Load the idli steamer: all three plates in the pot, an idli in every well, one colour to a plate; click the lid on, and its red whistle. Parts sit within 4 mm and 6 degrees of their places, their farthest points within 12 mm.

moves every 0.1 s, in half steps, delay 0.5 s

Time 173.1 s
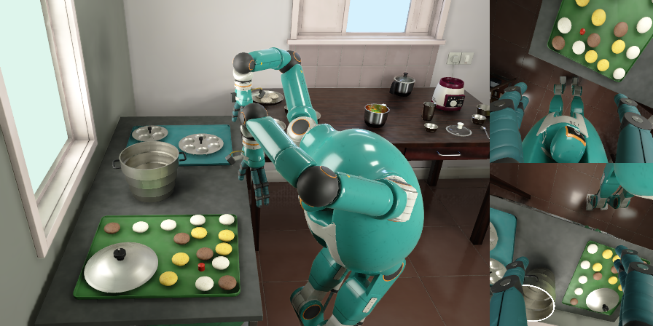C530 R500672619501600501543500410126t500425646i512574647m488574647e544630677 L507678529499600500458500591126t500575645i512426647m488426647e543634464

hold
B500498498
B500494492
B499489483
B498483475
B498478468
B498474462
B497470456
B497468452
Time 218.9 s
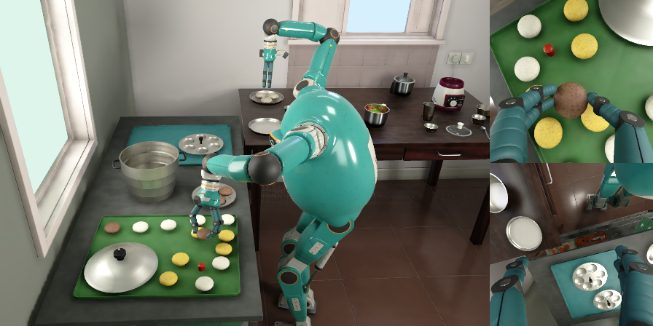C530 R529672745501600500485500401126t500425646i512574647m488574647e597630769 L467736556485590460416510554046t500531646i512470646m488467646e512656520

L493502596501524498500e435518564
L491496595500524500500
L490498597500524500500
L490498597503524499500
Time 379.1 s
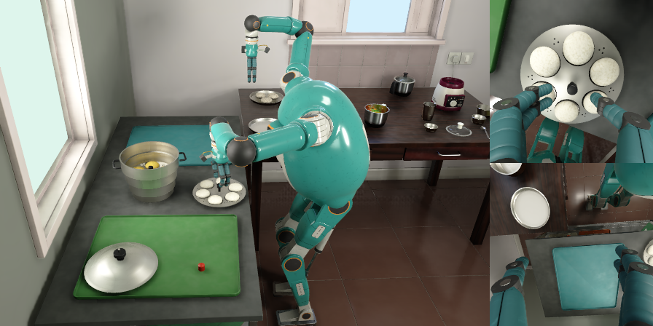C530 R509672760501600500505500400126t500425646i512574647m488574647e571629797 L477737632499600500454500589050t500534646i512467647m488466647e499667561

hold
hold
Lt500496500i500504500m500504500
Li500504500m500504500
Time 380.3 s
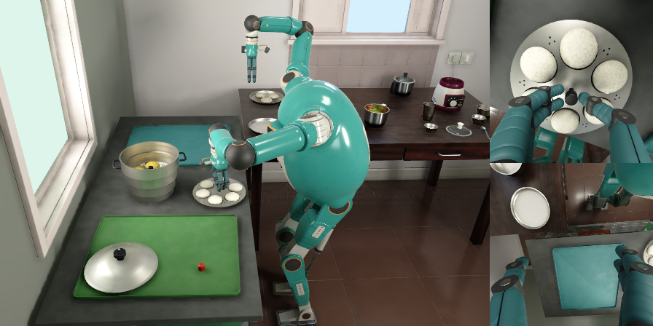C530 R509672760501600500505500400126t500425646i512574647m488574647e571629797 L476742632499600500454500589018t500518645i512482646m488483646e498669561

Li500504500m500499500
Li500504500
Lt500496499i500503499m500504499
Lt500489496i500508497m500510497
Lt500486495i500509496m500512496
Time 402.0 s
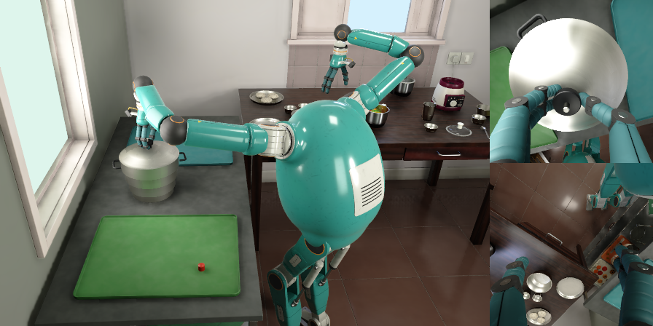C530 R603672727501600499426500433126t500425646i512574647m488574647e671629703 L409698636499600501533500594024t500517644i512478646m488475646e445654572

hold
hold
hold
L502498501t500479490i500517494m500516495
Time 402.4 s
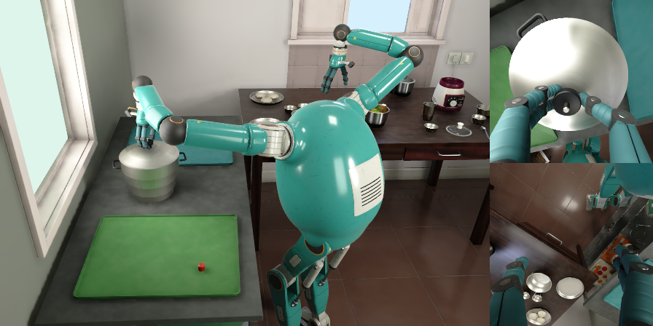C530 R602672727501600499426500433126t500425646i512574647m488574647e671629702 L409698636500600500533500594024t500517644i512478646m488475646e445654572

Lt500493498i500506499m500506499
Lt500501500i500499500m500499500
Lt500502500i500498500m500498500
Lt500503500i500497500m500497500
Lt500504500i500497500m500497500
Lt500515500i500489500m500489500
Li500488500m500488500
Lt500511500i500487500m500490500
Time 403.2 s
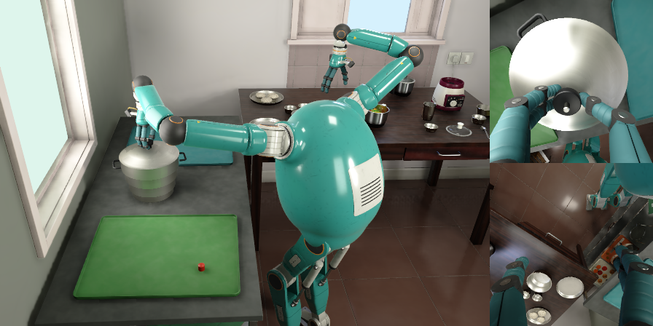C530 R602671727501600500426500433126t500425646i512574647m488574647e671629702 L409698636500600500533500594027t500519645i512476646m488473646e445653572

Li500497500m500499500
L498498499i500502500m500504500
L500484498m500505500
L501466496
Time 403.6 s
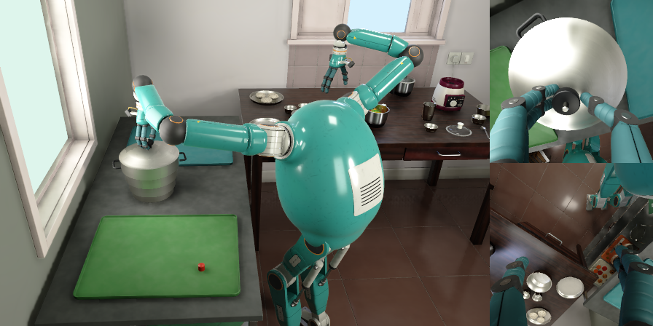C530 R602672727501600499426500433126t500425646i512574647m488574647e671629702 L409697637500600500533500594042t500528645i512470646m488467646e445653572

L501452481
L504450460
L506472435498502500500
L510504415
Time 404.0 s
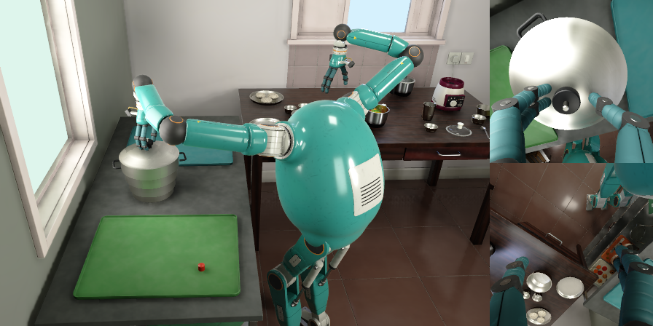C530 R602672727501600499426500433126t500425646i512574647m488574647e671629702 L409697636500600500533500594054t500535645i512464646m488463646e445653572

L511528404
L509542403498500500500
L505548406
L503548404
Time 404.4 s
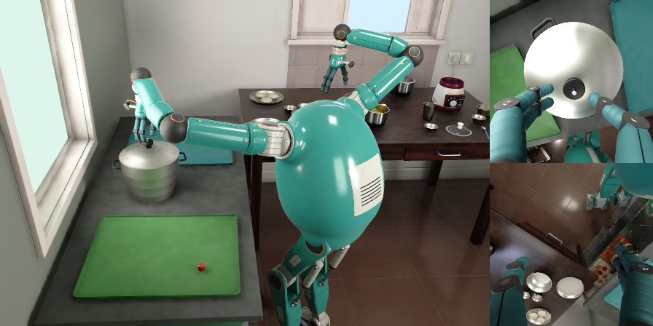C530 R602672727501600499426500433126t500425646i512574647m488574647e671629702 L410687630500600500533500594052t500535645i512466646m488465646e448650567

L501548405498502500500
L499548403
L493548405
L489548406e535492469
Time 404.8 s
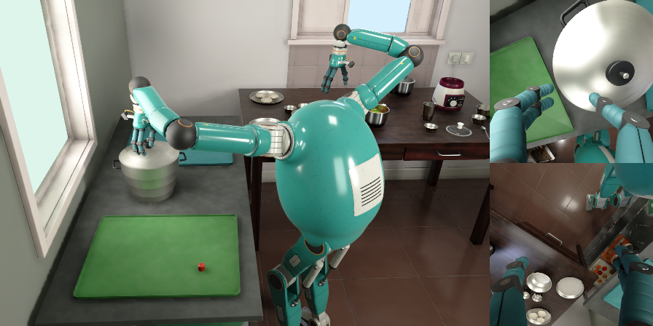C530 R602672727501600499426500433126t500425646i512574647m488574647e671629702 L412694609499600499534501594052t500535645i512466646m488465646e458647549

L487548406498502500500
L483548407
L480550404
L477548407498500500500
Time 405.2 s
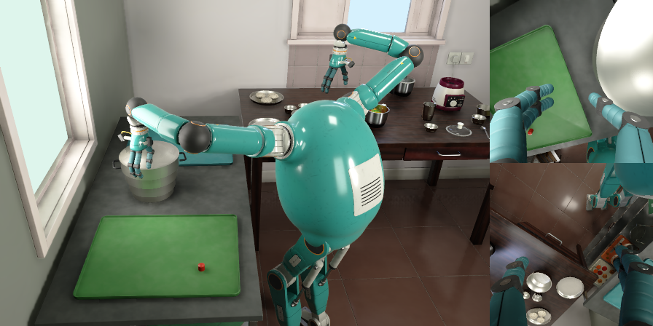C530 R602672727501600499426500433126t500425646i512574647m488574647e671629702 L412705588499600498535502594052t500535645i512466646m488465646e469642538

L475548409
L471548410498502500500
L470548415
L472548420
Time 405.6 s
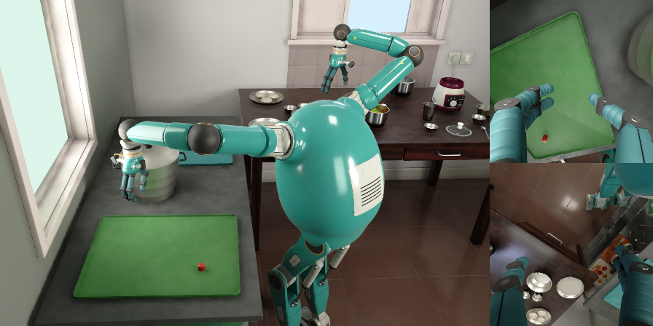C530 R602672727501600499426500433126t500425646i512574647m488574647e671629702 L408716567499600497536503593052t500535645i512466646m488465646e474641534

L475546432499500502500
L479546441
L486540460
L493532479
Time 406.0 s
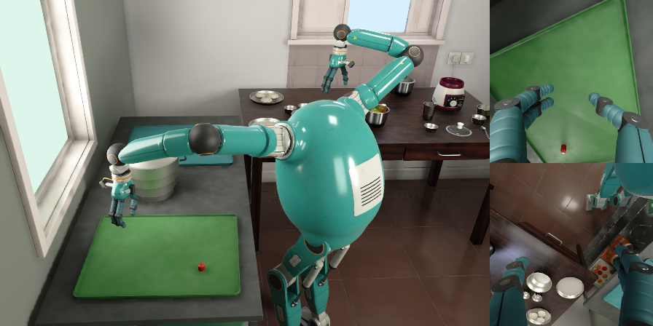C530 R602672727501600499426500433126t500425646i512574647m488574647e671629702 L402727547499600496536504593052t500535645i512466646m488465646e471643536

L498518492
L500506498
hold
hold
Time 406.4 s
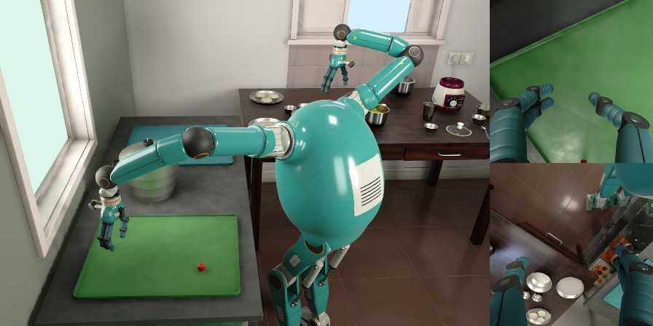C530 R602672727501600499426500433126t500425646i512574647m488574647e671629702 L397737532498600496536504593052t500535645i512466646m488465646e465647539

hold
B502497504
B505493510
B508488517
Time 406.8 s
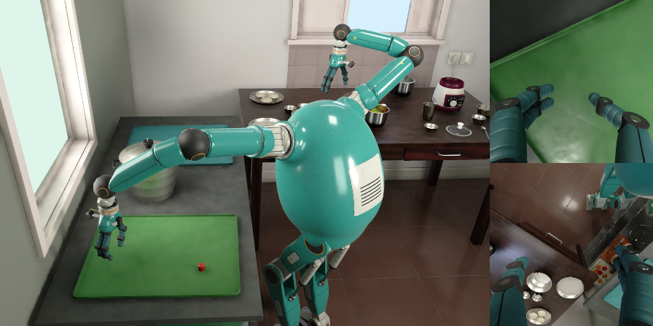C530 R602672727501600499426500433126t500425646i512574647m488574647e671629702 L396741531498600496536505593052t500535645i512466646m488465646e464648540

B511483523
B514478530
B517475535
B519472540
B521469544
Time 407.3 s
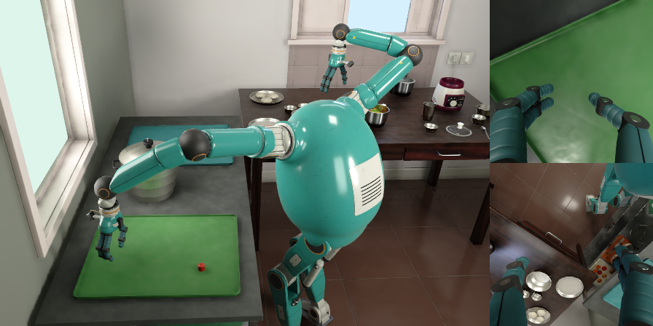C530 R601671729501600500427500431126t500425646i512574647m488574647e669629709 L399741529498600496534505594052t500535645i512466646m488465646e467648540

B523467547
B524466548
B524465550
B524465550
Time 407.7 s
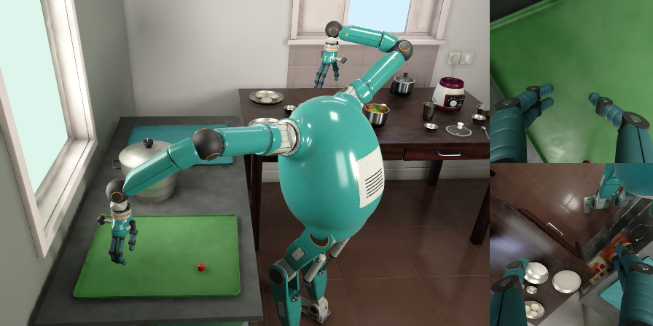C530 R593672743501600500434500425126t500425646i512574647m488574647e662629731 L411741524498600496525505597052t500535645i512466646m488465646e479648542

B524466549
B523467547
B521469543
B519472539
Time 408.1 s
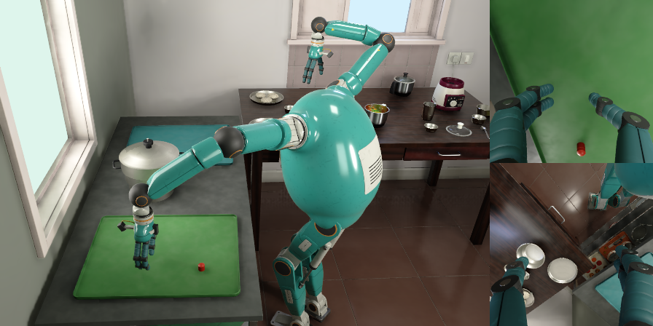C530 R579672762501600500446500416126t500425646i512574647m488574647e649629760 L430740519499600495511505599052t500535645i512466646m488465646e496648546

B517476535
B514480530
B511484523
B507488516
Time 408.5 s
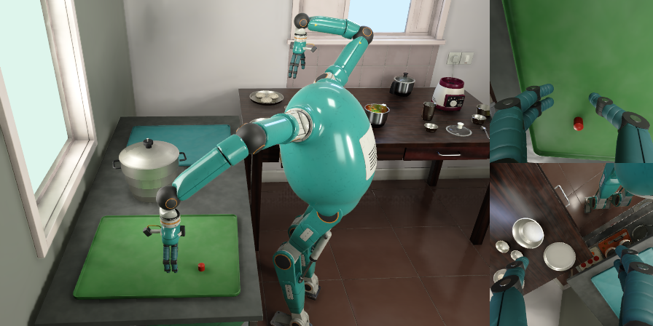C530 R561672779501600500459500409126t500425646i512574647m488574647e631629787 L451740517500600495496505600052t500535645i512466646m488465646e511648553

B504493509
hold
hold
hold
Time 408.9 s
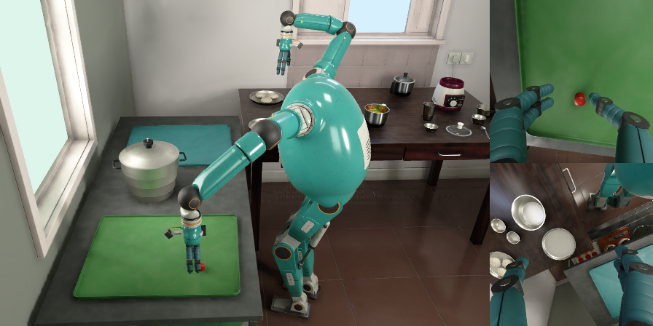C530 R548672789501600500469500405126t500425646i512574647m488574647e618629802 L465740517500600495486505599052t500535645i512466646m488465646e520648558

hold
hold
L499504510t500496500i500505500m500505500
L497510518
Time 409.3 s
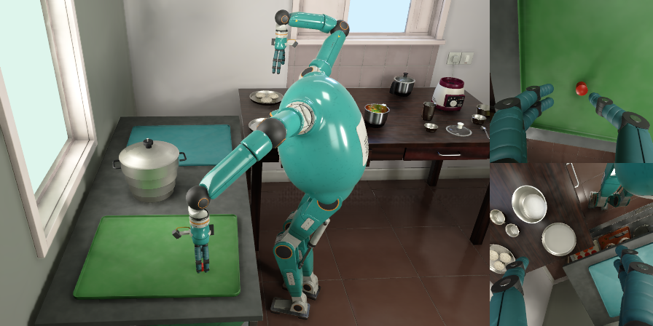C530 R545672791501600500471500404126t500425646i512574647m488574647e616629805 L468740517500600495483505599052t500535645i512466646m488465646e522648559

L496520520t500496500m500505500
L497528518t500496500i500505500m500505500
L499528510t500496500i500504500m500504500
L501522504t500497500i500502500m500502500
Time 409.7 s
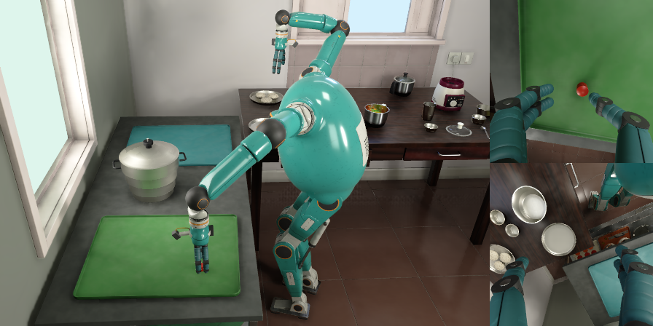C530 R545672791501600500471500404126t500425646i512574647m488574647e616629805 L468741517500600495483505599052t500535645i512466646m488466646e522648559

Lt500488497i500509498m500509498
L500504500t500497500i500502500m500503500
Lt500490497i500509498m500509498
Lt500505502i500497501m500497501
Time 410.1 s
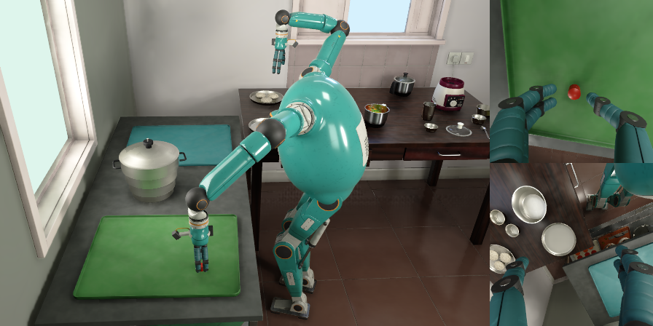C530 R545672791501600500471500404126t500425646i512574647m488574647e616629805 L467745521501600495484505599042t500530645i512471646m488471646e520649560

Lt500499502i500502501m500502501
Lt500499502i500502501m500502501
hold
Lt500495500i500505500m500505500
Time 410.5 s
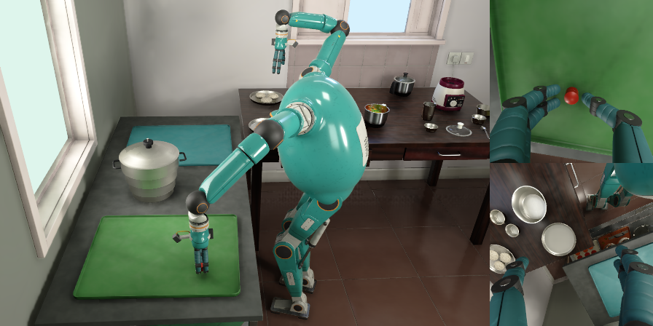C530 R545672791501600500471500404126t500425646i512574647m488574647e616629805 L467748521500600495484505599029t500523644i512477646m488477646e520650560

Lt500495500i500504500m500505500
Lt500495500i500504500
Lt500495500i500504500m500505500
Lt500495500i500504500m500505500
Lt500501500i500505500m500499500
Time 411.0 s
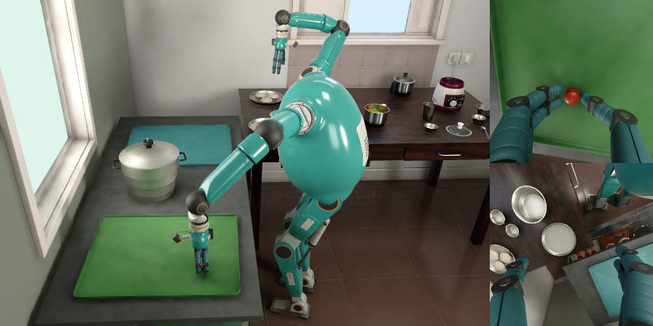C530 R545672791501600500471500404126t500425646i512574647m488574647e616629805 L467748521500600495484505599023t500520645i512480646m488480646e520650560

Lt500494498i500504499m500504499
Lt500483492i500511495m500513495
Lt500473486i500517492m500520491
L500498500t500479490i500514494m500516493
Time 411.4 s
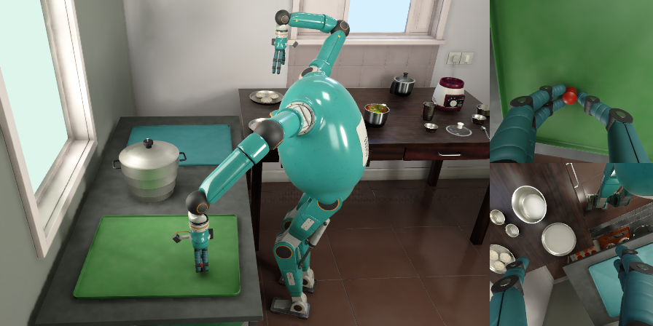C530 R545672791501600500471500404126t500425646i512574647m488574647e616629805 L467748521500600495484505599015t500516646i512484647m488484647e520650560

L499484502i500515494m500517493
L496468507
L490448520
L482434532
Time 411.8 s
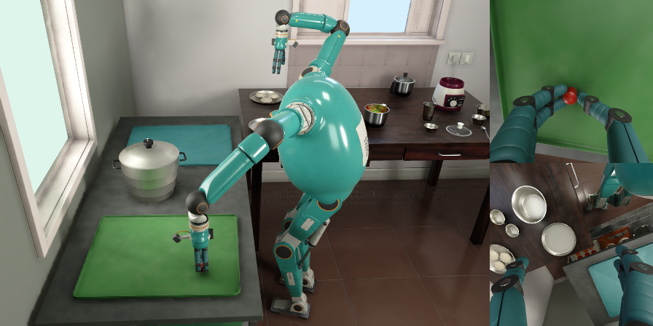C530 R545672791501600500471500404126t500425646i512574647m488574647e616629805 L467748521500600495484505599011t500514645i512486646m488485647e520650560

L475432549
L468436565
L461444574
L457450579
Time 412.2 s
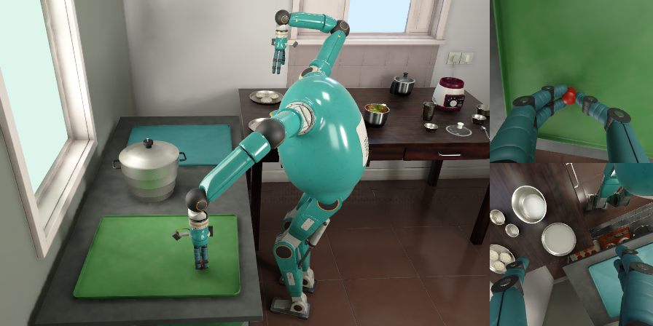C530 R545672791501600500471500404126t500425646i512574647m488574647e616629805 L467743522500600495484505599010t500513645i512486646m488485647e523647560

L459458581
L458464583
L456464585
L456464583
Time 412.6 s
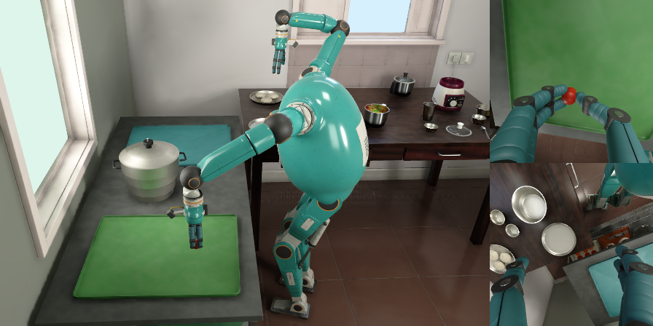C530 R545672791501600500471500404126t500425646i512574647m488574647e616629805 L461728535500600495484505599010t500513645i512486646m488485647e527643560

L456464583
L457464585
L457464585
L456464585
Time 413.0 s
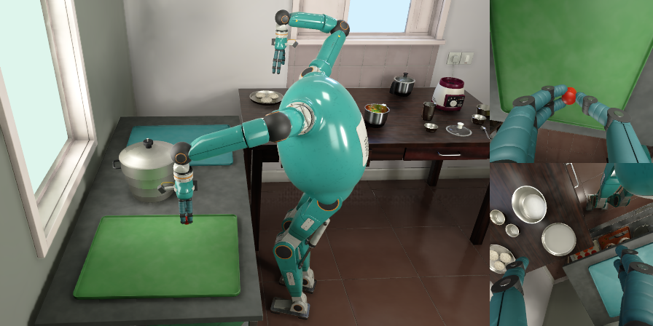C530 R545672791501600500471500404126t500425646i512574647m488574647e616629805 L451718553500600495483505599010t500513645i512486646m488485647e523644561

L456464583
L456464583e439512530
L456464585
L456462585
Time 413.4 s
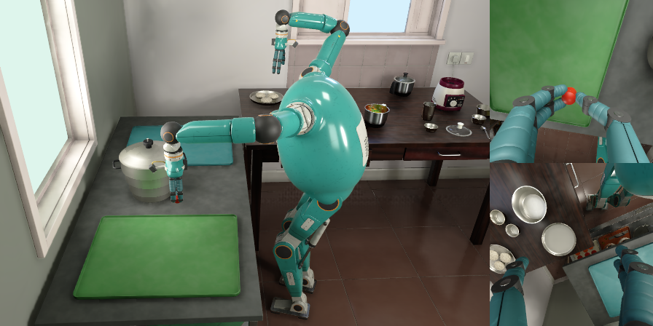C530 R545672791501600500471500404126t500425646i512574647m488574647e616629805 L442710571500600495484505599010t500513645i512486646m488485647e514647563

L458466583
L458464583
L457464581
L459466581
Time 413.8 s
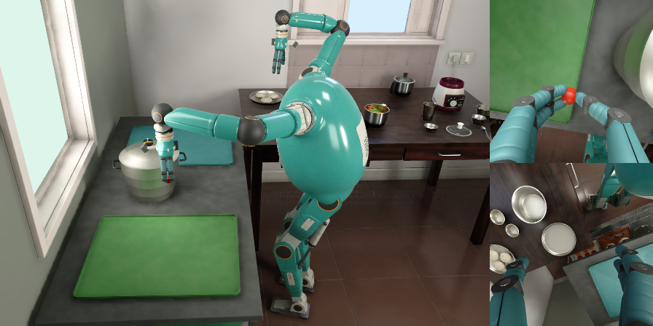C530 R545671791501600500471500404126t500425646i512574647m488574647e616629805 L432701590500600495484505599010t500513645i512486646m488485647e500650569

L459468580
L461472574
L465478569
L468484564e468482565
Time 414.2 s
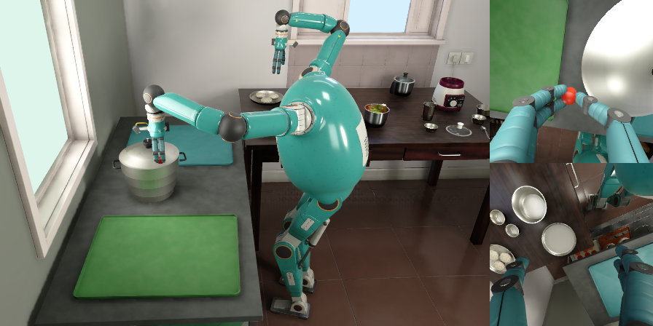C530 R545672791501600500471500404126t500425646i512574647m488574647e616629805 L423693609501600495484505599010t500513645i512486646m488485647e486652581

L475494547e481478549
L484502531500500500500
hold
L498502501
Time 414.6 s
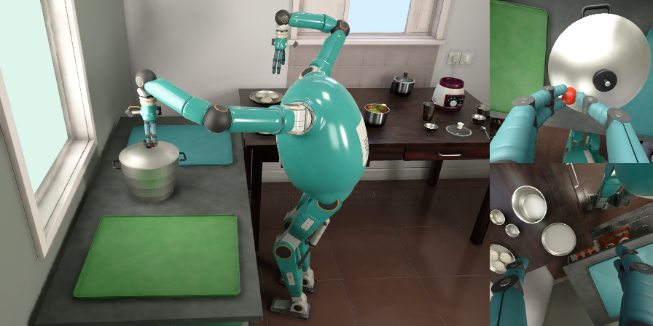C530 R545672791501600500471500404126t500425646i512574647m488574647e616629805 L414686626501600495484505599010t500513645i512486646m488485647e475651596

hold
L500500500
hold
L498500501496500499500
